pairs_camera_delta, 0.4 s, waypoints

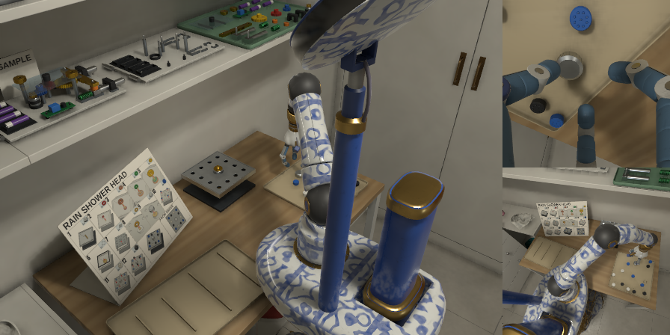R 170 -24 1794, 1 81 58, -84 -31 45, 49, tips 0 -35 147, 27 16 147, -27 16 147. Base. Camera 1118, -2 -81 -59

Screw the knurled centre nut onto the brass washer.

position x=+24 y=+5 z=+11 rotation rx=+0.4 ry=-0.4 rz=-0.1 grip=-8 thumb thumb_x=+0 thumb_y=+3 thumb_z=-1 index index_x=-3 index_y=-1 index_z=-1 middle middle_x=+3 middle_y=-1 middle_z=-1 | base forward=+0 left=+0 turn_left=+0.0
